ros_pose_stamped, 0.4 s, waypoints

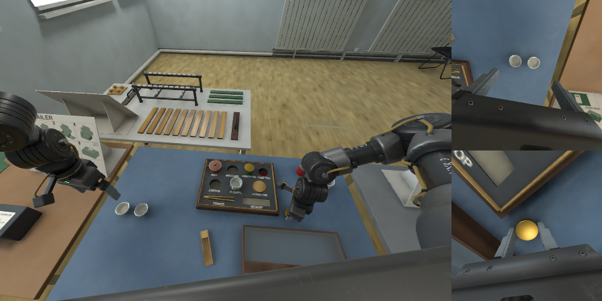R 334 -300 17, 0 0 -100, 81 -59 0, 45. L 400 359 223, 0 0 -100, 31 95 0, 110. Base. Camera 127 -9 692, 65 -7 -76, -11 -99 0
right_pose: {position: {x: 0.3337, y: -0.3004, z: 0.0172}, orientation: {x: -0.891, y: -0.454, z: 0.001, w: 0.002}}
right_gripper: {position: 0.0451}
left_pose: {position: {x: 0.3995, y: 0.3591, z: 0.2233}, orientation: {x: 0.158, y: 0.988, z: -0.001, w: 0.002}}
left_gripper: {position: 0.1100}
base: {forward: 0.0000, left: 0.0000, turn_left: 0.000}

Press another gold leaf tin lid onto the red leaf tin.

right_pose: {position: {x: 0.3342, y: -0.3009, z: 0.0265}, orientation: {x: -0.891, y: -0.454, z: 0.001, w: 0.002}}
right_gripper: {position: 0.0348}
left_pose: {position: {x: 0.3996, y: 0.3594, z: 0.2232}, orientation: {x: 0.158, y: 0.988, z: -0.001, w: 0.002}}
base: {forward: 0.0002, left: 0.0000, turn_left: 0.000}
